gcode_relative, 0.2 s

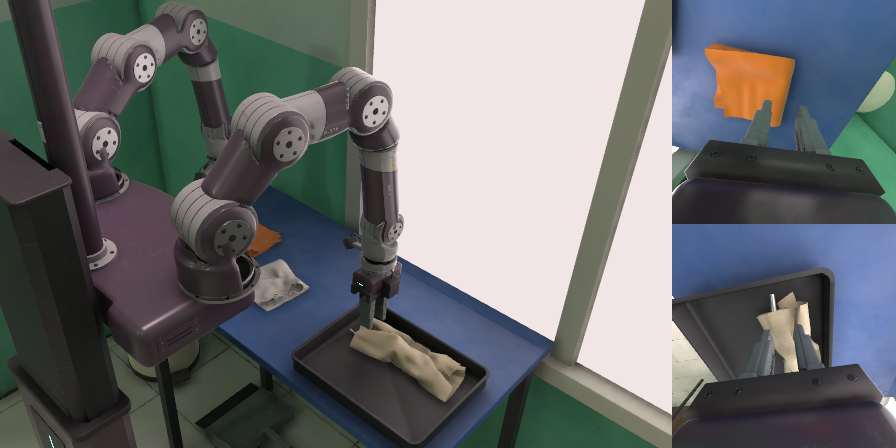R 378 -250 72, -6 -1 -100, 100 0 -6, 30. L 426 262 67, 1 -6 -100, -10 99 -6, 35. Base. Camera -444 -913 1041, 60 56 -58, 69 -72 1

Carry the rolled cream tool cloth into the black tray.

T1 G91 G1 X-1.0 Y21.6 Z-4.6
T2 G91 G1 X0.0 Y0.3 Z-0.1
